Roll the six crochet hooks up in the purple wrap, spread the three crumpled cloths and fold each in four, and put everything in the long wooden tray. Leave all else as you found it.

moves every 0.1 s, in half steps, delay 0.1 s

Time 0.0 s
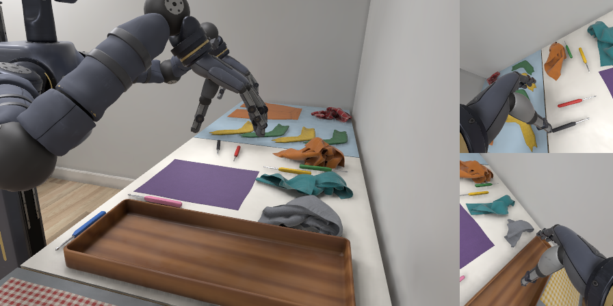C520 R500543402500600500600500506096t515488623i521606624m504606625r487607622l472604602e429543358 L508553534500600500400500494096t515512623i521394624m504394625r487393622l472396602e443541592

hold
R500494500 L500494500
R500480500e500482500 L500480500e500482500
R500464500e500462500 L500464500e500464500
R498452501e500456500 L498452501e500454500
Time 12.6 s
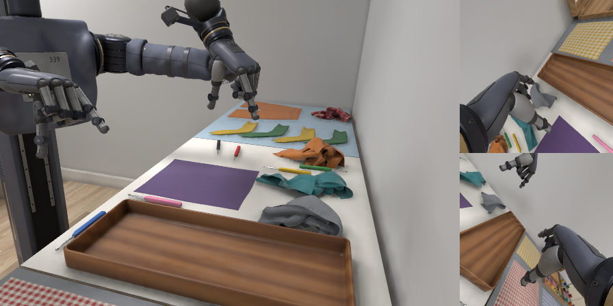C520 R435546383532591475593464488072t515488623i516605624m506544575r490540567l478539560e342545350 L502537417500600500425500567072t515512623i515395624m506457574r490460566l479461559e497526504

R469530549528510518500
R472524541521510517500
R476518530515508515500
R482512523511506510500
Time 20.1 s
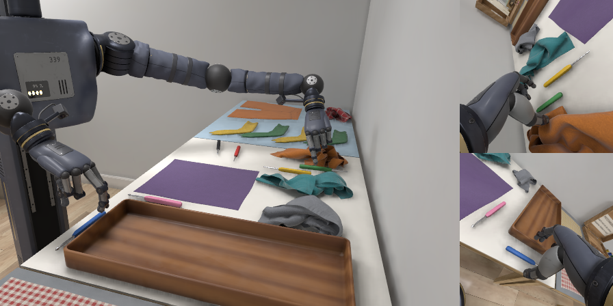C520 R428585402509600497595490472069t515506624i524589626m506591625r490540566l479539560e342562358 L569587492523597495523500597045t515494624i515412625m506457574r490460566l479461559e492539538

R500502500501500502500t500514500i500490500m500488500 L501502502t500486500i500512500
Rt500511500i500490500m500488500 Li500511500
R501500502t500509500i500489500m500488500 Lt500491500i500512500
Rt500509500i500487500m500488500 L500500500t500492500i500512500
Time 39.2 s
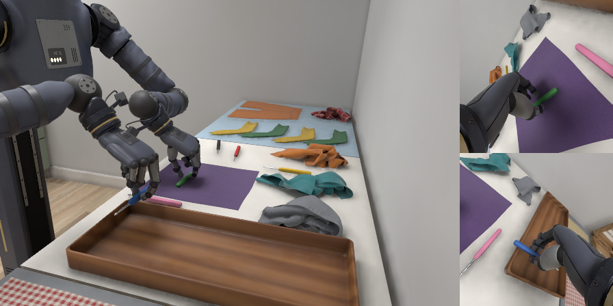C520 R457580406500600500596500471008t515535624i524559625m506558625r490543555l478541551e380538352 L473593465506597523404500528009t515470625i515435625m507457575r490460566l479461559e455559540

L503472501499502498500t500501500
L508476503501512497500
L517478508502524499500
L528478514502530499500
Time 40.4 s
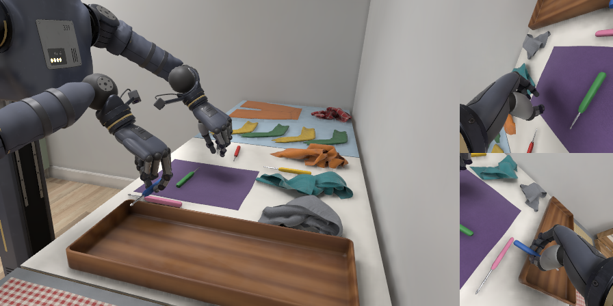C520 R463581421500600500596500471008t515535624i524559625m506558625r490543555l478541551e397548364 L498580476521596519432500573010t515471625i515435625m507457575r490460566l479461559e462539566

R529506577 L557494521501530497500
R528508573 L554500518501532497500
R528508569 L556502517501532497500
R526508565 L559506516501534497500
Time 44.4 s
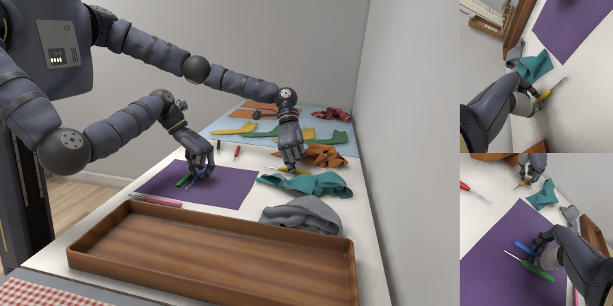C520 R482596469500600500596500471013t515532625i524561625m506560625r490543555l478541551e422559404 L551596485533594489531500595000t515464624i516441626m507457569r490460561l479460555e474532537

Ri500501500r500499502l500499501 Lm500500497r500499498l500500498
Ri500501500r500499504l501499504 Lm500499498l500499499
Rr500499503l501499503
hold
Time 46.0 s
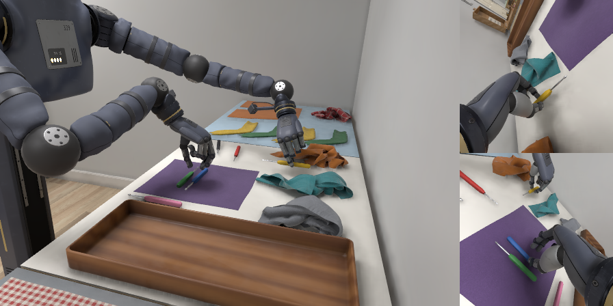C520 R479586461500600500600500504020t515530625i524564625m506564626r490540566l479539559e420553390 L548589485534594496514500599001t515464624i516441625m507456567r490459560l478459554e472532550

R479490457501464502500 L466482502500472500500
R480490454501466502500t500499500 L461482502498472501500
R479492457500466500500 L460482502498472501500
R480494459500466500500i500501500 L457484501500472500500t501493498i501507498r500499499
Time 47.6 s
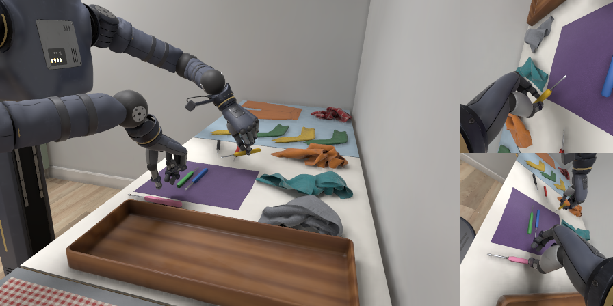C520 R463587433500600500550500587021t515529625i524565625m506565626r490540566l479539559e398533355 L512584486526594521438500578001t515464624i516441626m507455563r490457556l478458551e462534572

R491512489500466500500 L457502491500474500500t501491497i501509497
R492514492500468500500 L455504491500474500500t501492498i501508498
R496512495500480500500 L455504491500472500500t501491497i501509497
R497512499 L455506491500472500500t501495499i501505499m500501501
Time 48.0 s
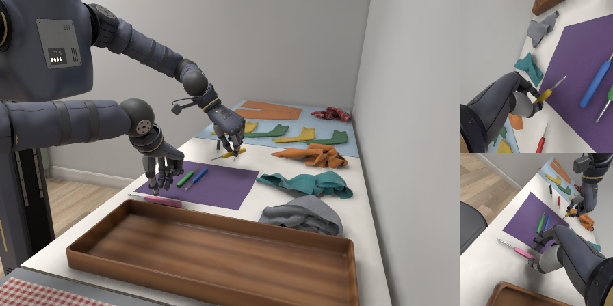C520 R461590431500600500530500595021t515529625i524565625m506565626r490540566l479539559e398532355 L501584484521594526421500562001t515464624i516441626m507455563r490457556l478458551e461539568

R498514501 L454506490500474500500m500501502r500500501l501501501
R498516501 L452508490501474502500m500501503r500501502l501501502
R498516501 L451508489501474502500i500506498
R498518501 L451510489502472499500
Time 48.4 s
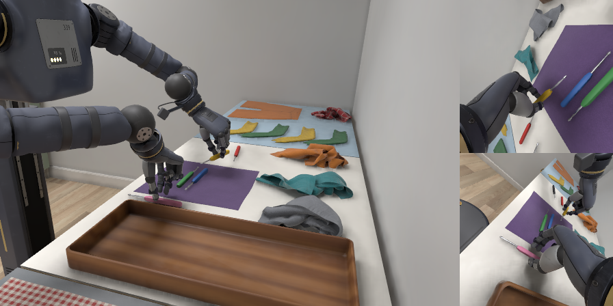C520 R461594432500600500530500595021t515529625i524565625m506565626r490540566l479539559e398534355 L490586482515594530411500545001t515464625i516441626m507456565r490458558l479459553e461546561

R500518500 L451512489502472499500e500528454
R500516500 L456512489500476500500t501494498i501506498m499500501r500500501l500500501
R500510500 L473508492500486500500
hold
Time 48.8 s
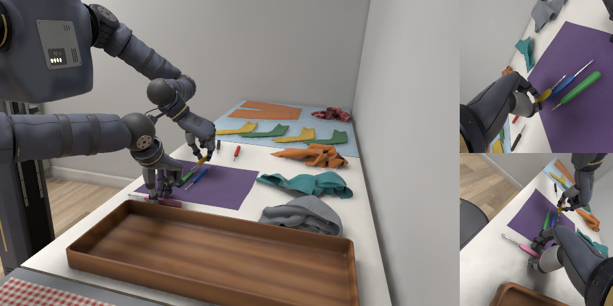C520 R461596432500600500530500595021t515529625i524565625m506565626r490540566l479539559e398536356 L483588480511594532405501531001t515464624i516441626m506456566r490458559l479459554e460551553

L500500500501498502500
hold
L500500500
Rt500505500i500496500m500495500
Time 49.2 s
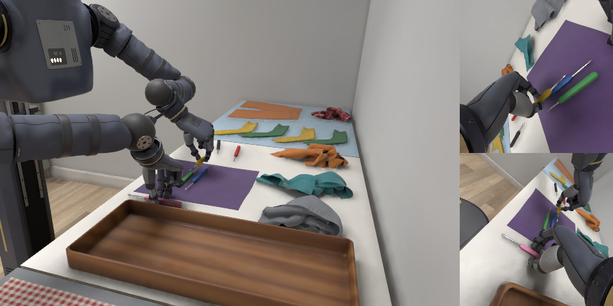C520 R461596432500600500530500595021t515529625i524565625m506565626r490540566l479539559e398536356 L483588480510594532405500531001t515464624i516441626m506456566r490458559l479459554e460551553

Rt500506500i500495500m500494500
Ri500495500
Rt500506500i500495500m500494500
Rt500506500i500495500m500494500
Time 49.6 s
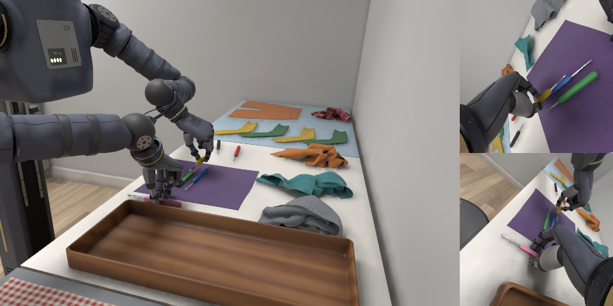C520 R461596432500600500530500595011t515533625i524559625m506558626r490540566l479539559e398535356 L483588480510594532405500531001t515464624i516441626m506456566r490458559l479459554e460551553

Rt500504499i500495500m500499499
Rt500502499m500500499
Rt501508498i499498499m500496498
Rt501513497i499496498m499493498r500500497l500500498
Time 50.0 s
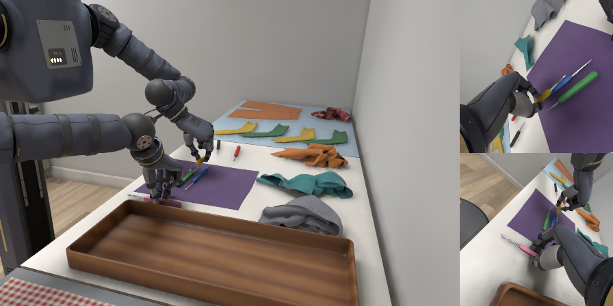C520 R461596432500600500530500595009t515533625i524557626m507558626r490540566l479539559e398535356 L483588480510594532405500531001t515464624i516441626m506456566r490458559l479459554e460551553

Rt501516495i498495497m499492497
Rr500500497l501500497
Rr500500497
Rr500500497l501501498
Rr500500497l501500498
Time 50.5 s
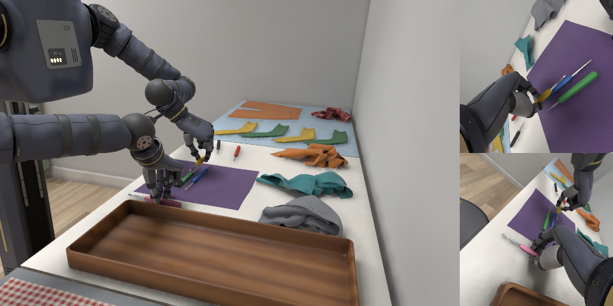C520 R461596432500600500530500595007t515535625i523558625m506557626r490540560l479540555e398535356 L483588480510594532405500531001t515464624i516441626m506456566r490458559l479459554e460551553

Rr500500497l500500498
hold
Rr500501497l500500498
R500500500
R500496500
R500490500t501513496r499501499l500501499
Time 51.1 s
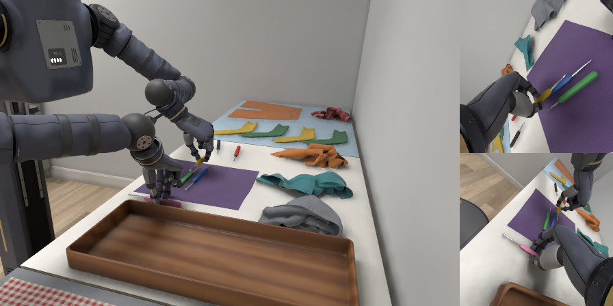C520 R461596432500600500530500595007t515535625i523558625m506557626r490541557l479540553e398535356 L483588480510594532405500531001t515464624i516441626m506456566r490458559l479459554e460551553

R500486500
R500486500
R500484500r500501499l500501499
R500484500500502500500 L499500498
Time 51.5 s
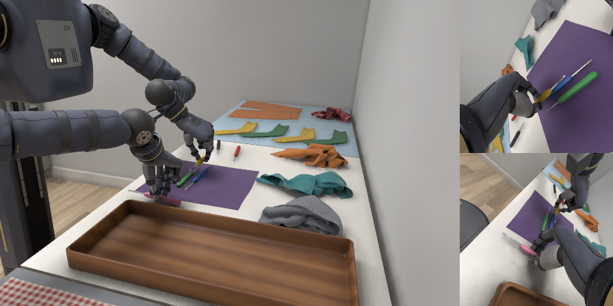C520 R461593432500600500530500595007t515535625i523558625m506557626r490542557l478541552e398534355 L483588480510594532405500531001t515464624i516441626m506456566r490458559l479459554e460551553

R501484497500512500500 L494502485
R502482495501520502500 L488504473
R503482488500526500500 L486506469
R505482481500526500500 L488506473
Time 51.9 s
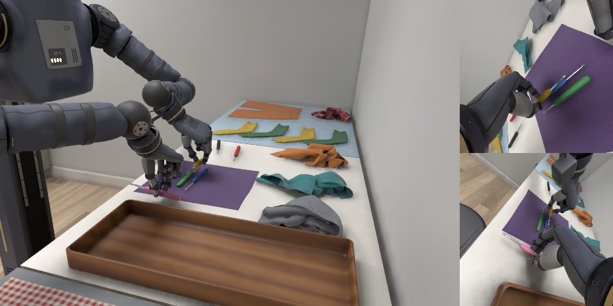C520 R461589429500600500545500589007t515535625i523558625m506557626r490542556l478541551e396533354 L480589475510594532405500531001t515464624i516441626m506456566r490458559l479459554e460553548

R507480475500526500500e483482486 L490504476
R509480472500526500500 L491504480
R510478467500526500500 L493506484
R510478463500526500500 L495508489
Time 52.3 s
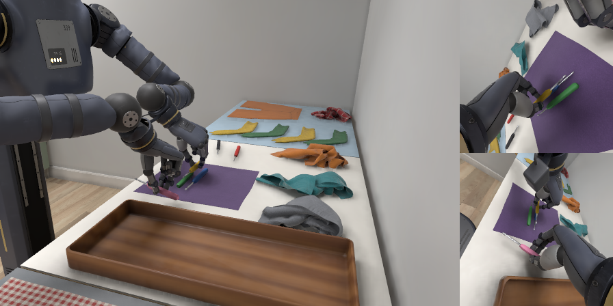C520 R463584423500600500562500579007t515535625i523558625m506557626r490542556l478541551e392529351 L479590471510594532405500531001t515464624i516441626m506456566r490458559l479459554e460554543

R511476460500528500500 L497506493
R510478463500526500500 L498506496
R507486477 L499508498
R503496492498504501500 L499508498
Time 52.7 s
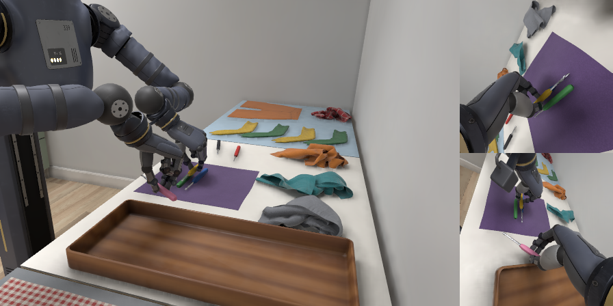C520 R465581417500600501572500569007t515535625i523558625m506557626r490542556l478541551e388526348 L478592470510594532405500531001t515464624i516441626m506456566r490458559l479459554e459555542

L499508498
L499506498t500496499i500504499
Lt500499500i500501500
Lt500501500i500499500
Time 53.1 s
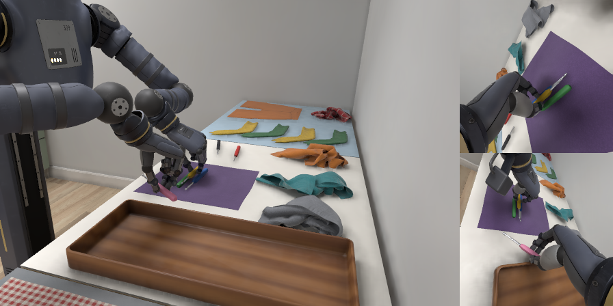C520 R465581416500600500573500569007t515535625i523558625m506557626r490542556l478541551e388526348 L478593469510594532405500531002t515465625i516440626m506456566r490458559l479459554e459556542

L500500500t500502500i500498500
Rt500513496r500501499 Lt500503500i500497500
hold
hold
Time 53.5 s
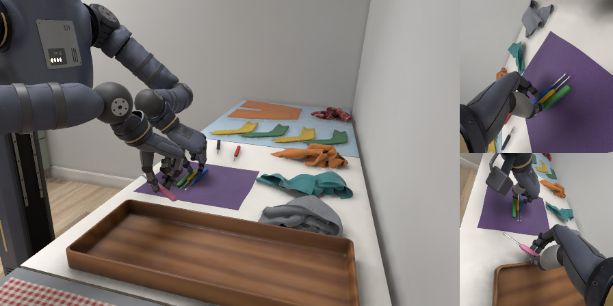C520 R465581416500600500572500569007t514535625i523558625m506557626r490543556l478541551e388526348 L478593469510594532405500531006t515468625i516438626m506456567r490458559l479459554e459556542

Li499498500
hold
hold
Lt500501500i500500499m500500502r500500502l500500502
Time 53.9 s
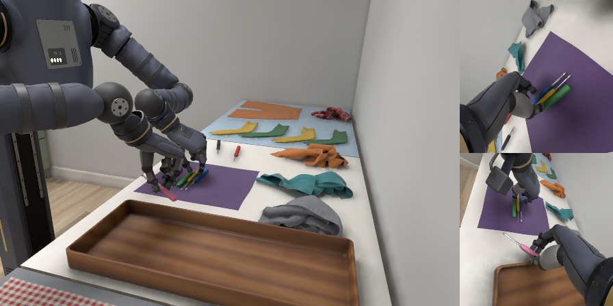C520 R465581416500600500572500569007t514535625i523558625m506557626r490543556l478541551e388526348 L478593469510594532405500531007t515468625i515437626m506456567r490458559l479459554e459556542

Lm500501504l500502503
Li500501500
Lm500501504r500500502l501501503
Lm500500502
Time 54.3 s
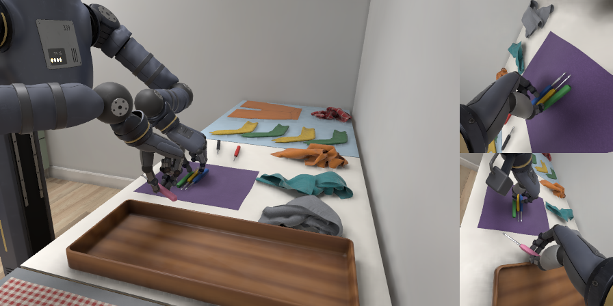C520 R465581416500600500572500569007t514535625i523558625m506557626r490543556l478541551e388526348 L478593469510594532405500531007t515469625i515437626m506457571r490458562l479461557e459556542

Lm500500502r500500502
Lm500500502r500500502l500500502
hold
Lm500499502
L498498501t500501500i500499500r500501501
L501486502
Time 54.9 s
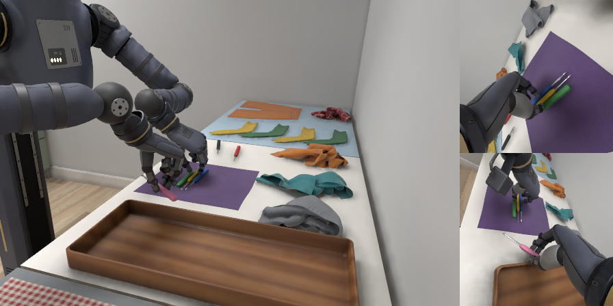C520 R465581416500600500572500569007t514535625i523558625m506557626r490543556l478541551e388526348 L478593469510594532405500531007t515469625i515438626m506457574r490458565l479461560e459556542

L503474501
L503472503r500501501
R499500503500502500500 L505474507t500501500e511486504
R504500514500514500500 L511480515496498500500e508486518
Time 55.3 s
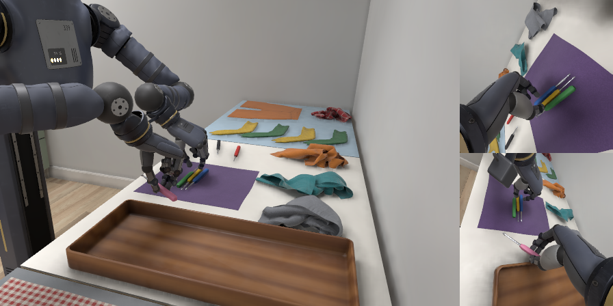C520 R465581417500600500573500568007t514535625i523558625m506557626r490543556l478541551e388526348 L479587470510594532405500531008t515470625i515437626m506456574r490460566l479461560e460554542

R509500525500528500500 L517484528490496502500i500499500
R512500532500534500500 L526486543488496503500
R511498535500536500500 L535486559488494503500
R511500535500536500500 L539488570486494504500
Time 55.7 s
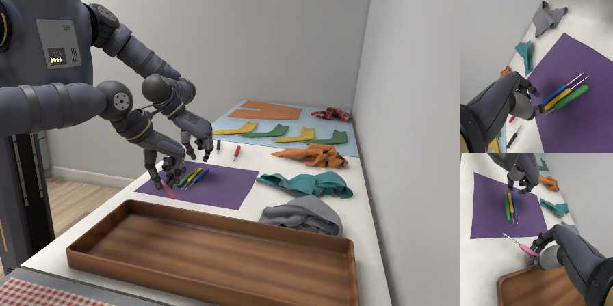C520 R467581422499600500585501553007t514535625i523558625m506557626r490543556l478541551e392531351 L483585477508596526404501528009t515470625i516436626m506456574r490460566l479461560e460551554

R511500535499534498500 L543490577486496504500t500501500
R512498536499534498500 L545492583488496503500e477460597
R511500539500536500500t499513496i500495499m500492497 L546492585488494503500i499499500
R511500539500536500500 L546494580488494503500
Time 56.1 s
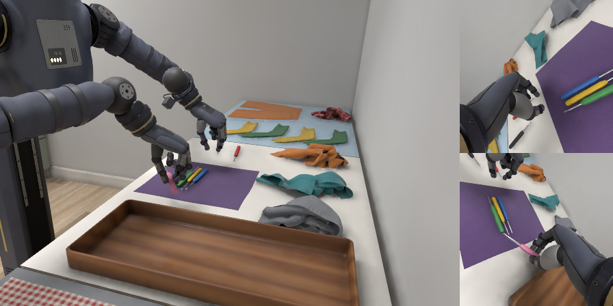C520 R470581431500600500597500525008t514535625i523558625m506557626r490543556l478541551e399538358 L494582496504599516403500524010t515471625i515436626m506456575r490460566l479461560e454543574

R511500539500534500500e544526542 L542498576488496503500
R512500543500528500500 L540504572488494503500i500499500
R515504548500522500500 L540510572490494502500
R514510553500522500500 L540520572492494501500
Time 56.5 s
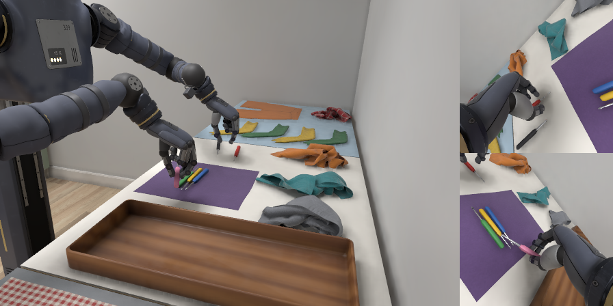C520 R472581439500600500600500505007t514535625i524557625m507557626r490543556l478541551e409544368 L502583510502600508402500520011t515471625i515435626m506456575r490460566l479461560e447535589

R514512557500522500500 L538526566492494501500
R513514560498520501500 L530528553490494502500
R512516558498520501500 L521526537492494501500
R513516553500520500500e533518564 L511522519496496500500
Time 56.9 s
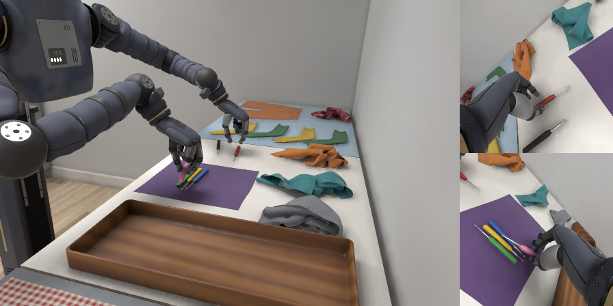C520 R476584453500600500599500487007t514535625i524557625m507557626r490543556l478541551e418550383 L510589524500600501401500515011t515471625i515435626m506456575r490460566l479461560e442531595

R512516547500520500500e528514560 L502518505
R511516539499520498500e520514555 L500516500
R507516532499520498500e512514547 L499516498
R505516522500512500500t501513496m499491495e507510532 L499516498
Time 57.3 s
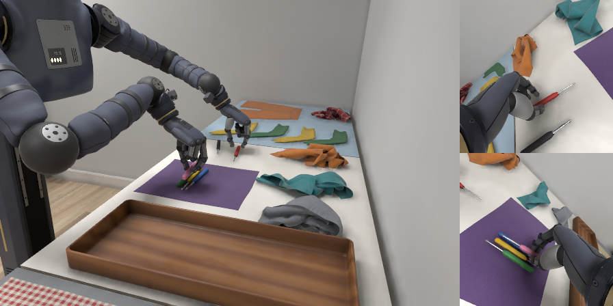C520 R478588462500600500596500472007t514535625i524557625m507557626r490543556l478541551e422553395 L510593524500600500401500515011t515471625i515435626m506456575r490460566l479461560e441532595

R502516514 L499516498
R502514510 L500514500
R502512505 L498512501
hold
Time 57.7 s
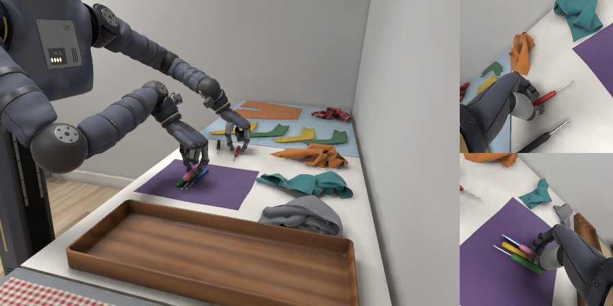C520 R479591464500600500595500470007t514535625i524558625m506557626r490543556l478541551e423555398 L510596524500600500401500515011t515471625i515435626m506456575r490460566l479461560e441533594

L500502500
R500500500
R500500500
Lt500495500i500505500
R500502500 Lt500494500i500506500
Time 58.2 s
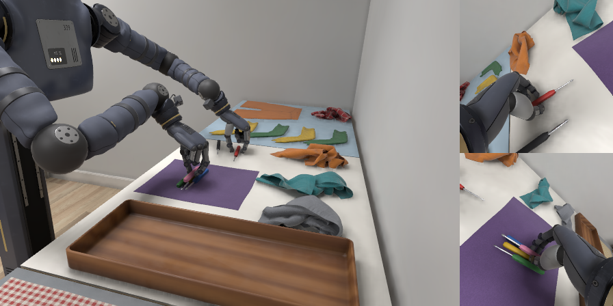C520 R479591464500600500595500470007t514535625i524558625m506557626r490543556l478541551e423555398 L510596524500600500401500515010t515471625i515436626m506456575r490460566l479461560e441533594

R502506499 Li501506500
R502506499 Lt500495500i501507500
R502506499 Lt500495500i501506500
R502506499 Lt501496499i501505499
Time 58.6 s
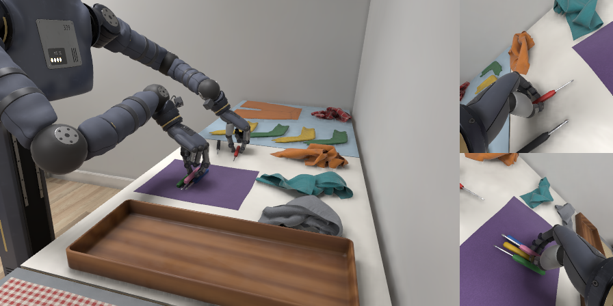C520 R479593464500600500595500470007t514535625i524558625m506557626r490543556l478541551e422555398 L510596524500600500401500515002t515466625i516442627m506456575r490460566l479461560e441533594

R502506499t501510497m500494497 Lt501492497i501508496m500500497r500500498l500500498
R500504500t500503499i500499499m500498499 Lt502488495i502512494r500500497
Rt500499500i500501500m500501500 Li502511495m500500497l501500497
Rt500498500i500503500m500502500 Lt501487496i502512496m500500497r500500497l501499497
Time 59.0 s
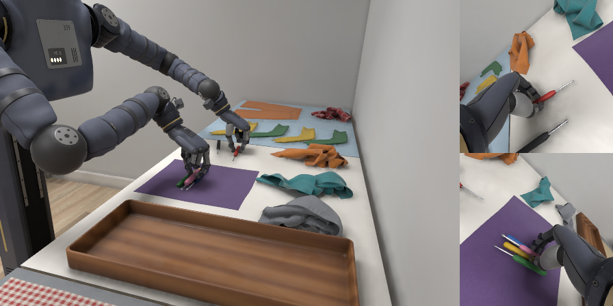C520 R479593464500600500595500470010t514533625i524558625m507558626r490543556l478541551e422555398 L510596524500600500401500515000t515465624i516443625m506456571r491460563l479461557e441533594

Rt500497500i500504500m500504500 Lm500500497r500500497
Rt500496500i500504500m500504500 Lm500500497l500500498
Rt500497500m500504500 Lm500500497r500500497l500500498
hold
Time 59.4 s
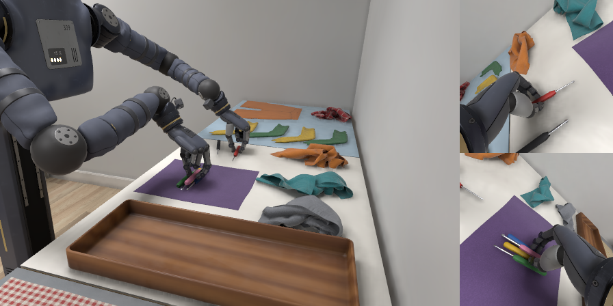C520 R479593464500600500595500470017t514530625i524563625m507562626r490543556l478541551e422555398 L510596524500600500401500515000t515465624i516443625m506456568r491460560l479460554e441533594

Lt502488496m500500497r500500497l500499498
hold
Rt500498500 Lm500500497r499499498l500499498
hold
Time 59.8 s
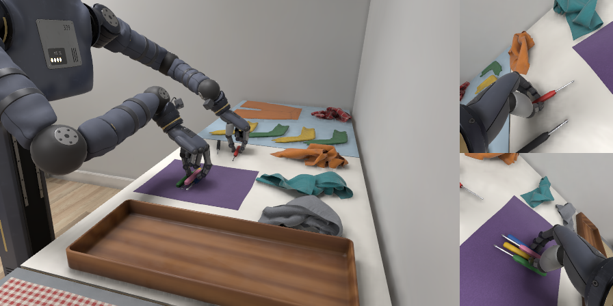C520 R479593464500600500595500470018t514530625i524563625m507563626r490543556l478541551e422555398 L510596524500600500401500515000t515465624i516443625m506456565r490460557l479459552e441533594

hold
Lm500499498r500499499l500499499
hold
hold
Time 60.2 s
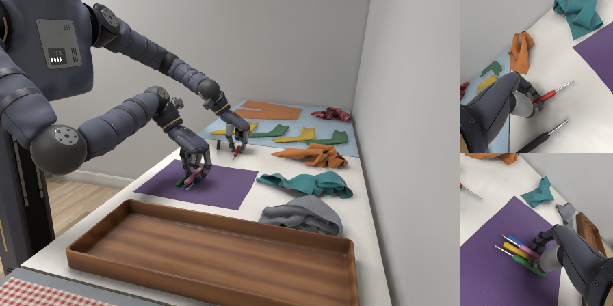C520 R479593464500600500595500470019t514529625i524563625m507563626r490543556l478541551e422555398 L510596524500600500401500515001t515465624i516443625m507455563r490459556l478458551e441533594

R499486498r500499501l500499501 L500494500r500498499
R499472498i500501500m500501500r500499502l500499504 L499490498
R499468498t500501500r500499505l500499503 L499486498
R498474496r500499504l501499506 L498486501
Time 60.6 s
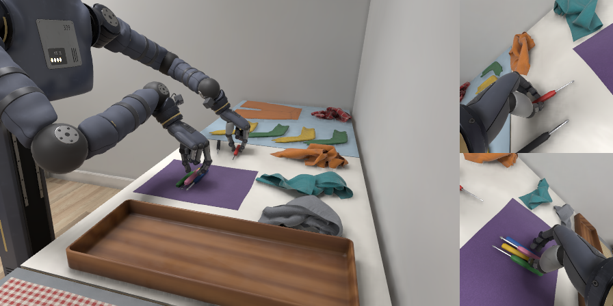C520 R479588464500600500595500470020t514529625i524563625m507564626r490542559l478540554e423554398 L510594524500600500401500515001t515465624i516443625m507455563r490457556l478458551e441533594

R497478493500494500500t501501500r500499507 L498484501
R495482489500490500500t501500500i500501500m500501500r500499505l501499504 L497484497
R490484482500488500500r500499505 L493482490500502500500
R484486474500486500500t500498500i500502500m500502500r500500502l500500501e490486458 L489482485
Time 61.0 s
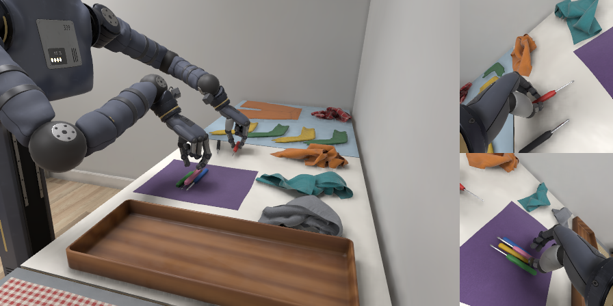C520 R477584461500600500597500478020t515529625i524564625m507565626r490540565l479539559e423553394 L509591523500600500401500515001t515465624i516443625m507455563r490457556l478458551e441532595

R479486468500486500500l500500501 L481480478500504500500e506494499
R476486460500486500500i500502500m500502500 L473478468e509496496
R471488454500486500500 L468478462500504500500
R467490449500486500500t500499500i500502500m500502500 L465480456
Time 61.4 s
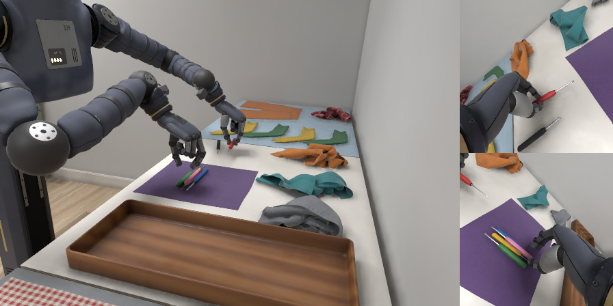C520 R473582453500600500599500487024t515527625i524566625m507567626r490540566l478539560e418550383 L504587517500600500402500518001t515465624i516443625m507455563r490457556l478458551e443532594

R462492443501486502500 L465484454500504500500
R461492436501486502500t500498500i500502500 L467490454
R457494432500486500500e436472423 L468496453501504502500
R453494427500486500500t500498500i500502500m500501500e426464421 L467502449
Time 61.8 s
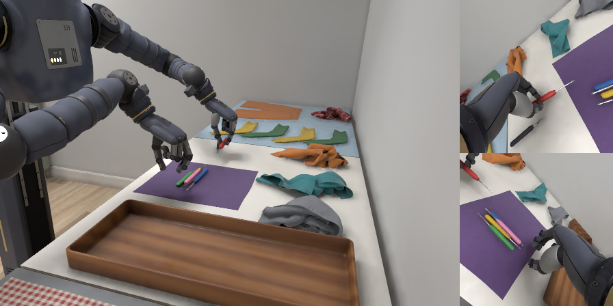C520 R463580438500600500600500499027t515526625i524568625m507568626r490540566l478539560e406546367 L496584506500600500402500521001t515465624i516443625m507455563r490457556l478458551e446536589

R450496421500488500500e413458422 L464504444500504500500
R451498423500488500500 L462502438500504500500
R468498453 L460502434500504500500
R489500485 L461504432500504500500
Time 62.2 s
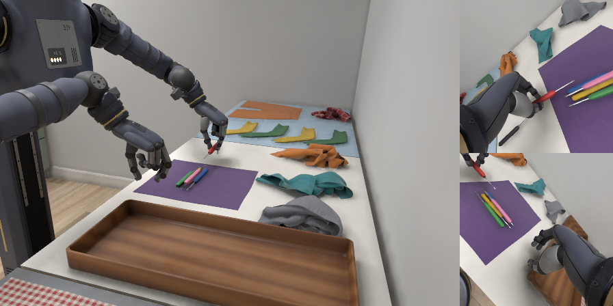C520 R454579425501600500600499506029t515525625i524570625m507569626r490540566l478539560e389537353 L488585493500600500403500523001t515465624i516443625m507455563r490457556l478458551e449544579

L465506435500504500500
L466506438500504500500
L468506442500504500500e514524448
L473506448500504500500e512518453
